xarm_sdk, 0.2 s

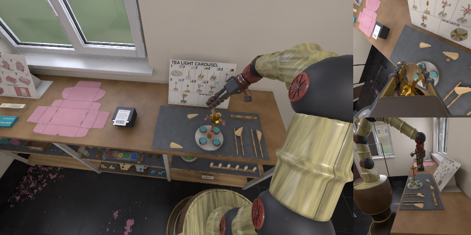R 567 12 245, 0 52 -86, 46 -76 -46, 36. Base. Camera 49 192 865, 57 1 -82, 2 -100 0
arm.set_servo_cartesian([567.2, 11.7, 245.1, -151.9, -13.8, 23.8])
arm.set_gripper_position(232)
base.move(0.0, 0.0, 0.0)

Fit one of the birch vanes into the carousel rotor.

arm.set_servo_cartesian([566.5, 12.0, 243.4, -151.9, -12.7, 24.4])
arm.set_gripper_position(0)
base.move(0.0, -0.1, 0.0)
